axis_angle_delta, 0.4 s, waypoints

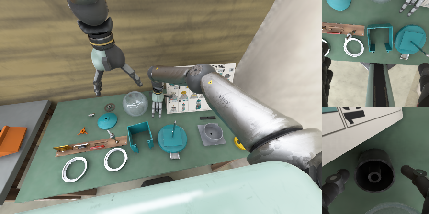R 655 -85 35, 0 1 -100, -97 26 0, 77, tips 0 -49 145, 23 103 129, 0 46 147, -23 103 129. L 478 83 422, 0 0 -100, 0 -100 0, 126, tips 0 76 145, 23 -74 147, 0 -74 147, -23 -74 147. Base. Camera 126 -12 727, 59 -10 -80, -17 -99 0

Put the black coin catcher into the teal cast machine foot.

right position: 0.0 0.0 -0.1; gripper: 6.5; thumb: 0.0 0.4 0.0; index: 0.0 0.0 0.1; middle: 0.0 -0.8 0.0; ring: 0.0 0.0 0.1
left position: 0.0 0.0 0.0; rotation: -0.20 -0.97 -0.13 0.1
base: 0.0 0.1 0.0
